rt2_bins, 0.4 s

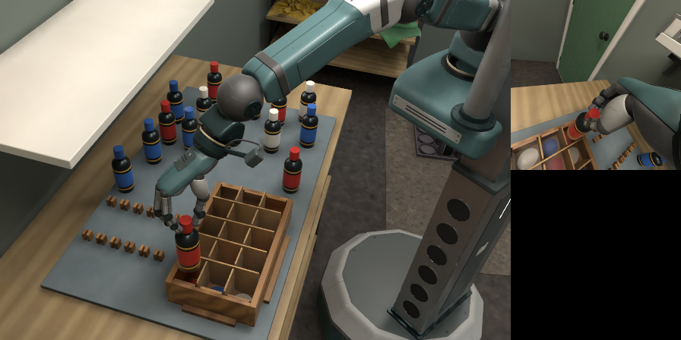R 92 780 1027, -19 7 -98, 32 95 0, 16, tips 15 31 125, 21 62 126, 4 62 126. Base. Camera -409 1058 1690, 55 -47 -69, -62 -78 4

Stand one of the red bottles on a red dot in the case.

0 128 128 86 128 128 129 252 128 128 128 128 128 128 128 128 128 128 128 128
